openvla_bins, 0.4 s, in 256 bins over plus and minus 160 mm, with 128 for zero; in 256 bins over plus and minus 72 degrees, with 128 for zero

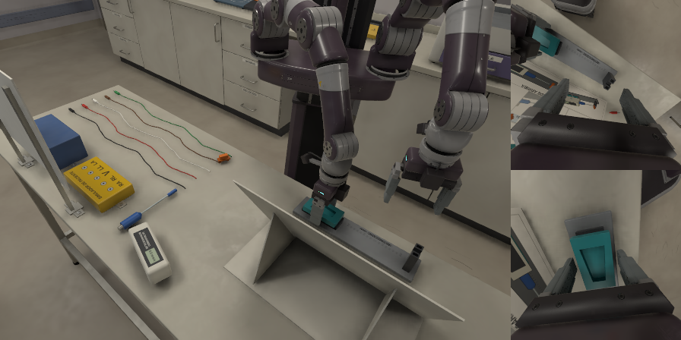R 189 113 860, -3 75 66, 64 -49 59, 75. L 344 68 677, -3 75 66, 95 22 -22, 94. Base. Camera 683, 3 -75 -66

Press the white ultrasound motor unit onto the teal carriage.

128 123 124 128 128 128 205 132 124 133 128 128 128 255 128 128 128
